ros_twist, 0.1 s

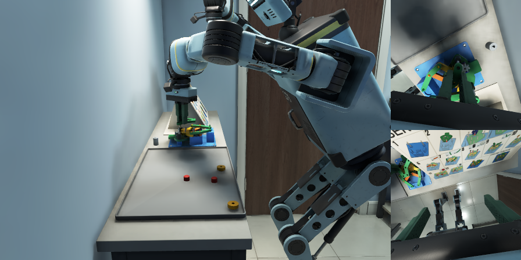R 397 -169 1146, 0 0 -100, 0 -100 0, 110. L 518 80 912, 0 0 -100, 79 -62 0, 14. Base. Camera 406 1185 1181, 6 -96 -27, -100 -5 -3

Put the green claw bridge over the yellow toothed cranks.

right_twist: {linear: {x: 0.000, y: 0.000, z: 0.000}, angular: {x: 0.00, y: 0.00, z: 0.00}}
right_gripper: {position: 0.110}
left_twist: {linear: {x: -0.001, y: -0.002, z: -0.011}, angular: {x: -0.03, y: -0.03, z: 0.05}}
left_gripper: {position: 0.000}
cmd_vel: {linear: {x: 0.000, y: 0.000}, angular: {z: 0.00}}
